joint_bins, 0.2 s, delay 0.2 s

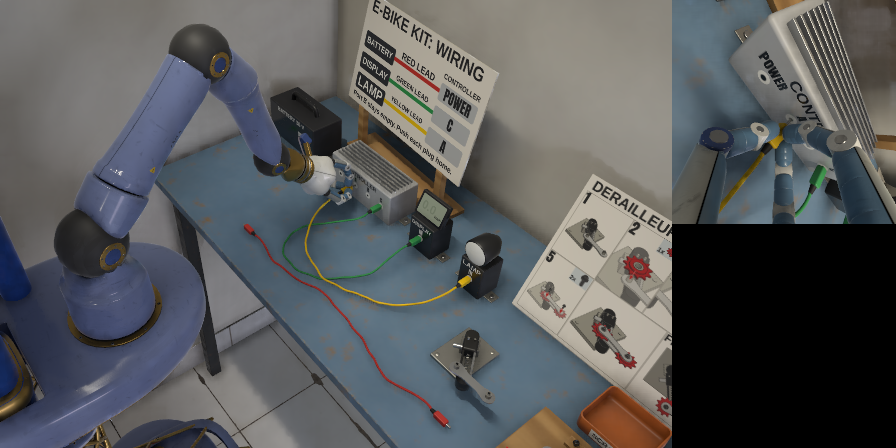R joints -12 44 1 115 23 -30 49, 647 87 895, 75 -2 -66, 30 -88 38, 7, tips 0 -14 145, 6 4 142, -12 7 145. Torso joints 576. Base. Camera -111 -826 1882, 46 57 -68, 79 -62 1

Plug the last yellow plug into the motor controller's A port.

128 129 128 126 128 129 128 0 128 131 127 124 126 126 132 126 126 128 128 128 128
